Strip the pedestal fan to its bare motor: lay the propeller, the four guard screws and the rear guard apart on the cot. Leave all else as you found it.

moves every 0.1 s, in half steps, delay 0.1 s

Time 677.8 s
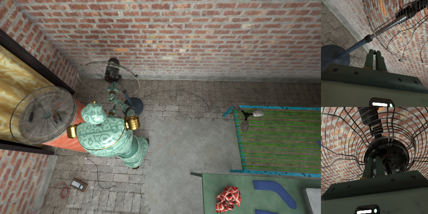C566 R353842479503499600401513503009e410833382 L337911437512524596573432508009e297847346

R500498500500502388500
R502498501500502388500e512486521
R502498501500502388500
R502498501500502388500
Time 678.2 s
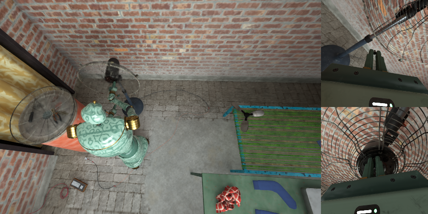C566 R353842479503499600435576503009e411831384 L337911437512524596573432508009e297847346

R503498500498502390500
R503498500500504388500
R503498500500504388500e505480521
R503498500500502388500
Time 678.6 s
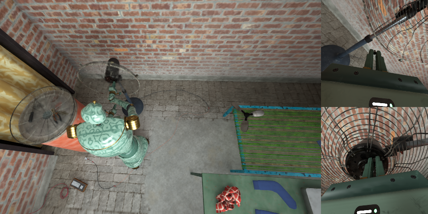C566 R353842479503498600523597501009e413827389 L337911437512524596573432508009e297847346

R503498500498502390500
R503496500498502390500
R503496500500502388500
R502496501501502390500e500476520
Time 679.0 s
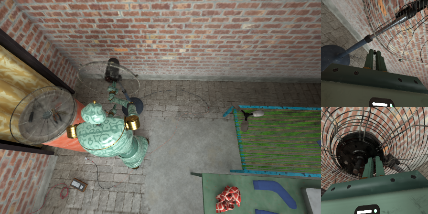C566 R353842478502500600588548498009e415824392 L337911437512524596573432508009e297847346

R502496501501502390500
R502496501500502388500
R502496501500502388500
R502496501500502388500
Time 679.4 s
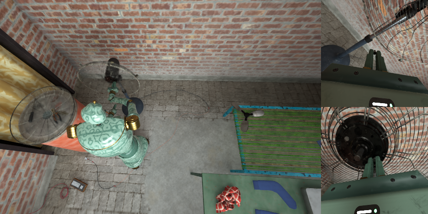C566 R353842478503499600594467497009e414819396 L337911437512524596573432508009e297847346

R502496501500502388500e495470516
R502498501500502388500
R502498501500502388500
R502498501498502390500
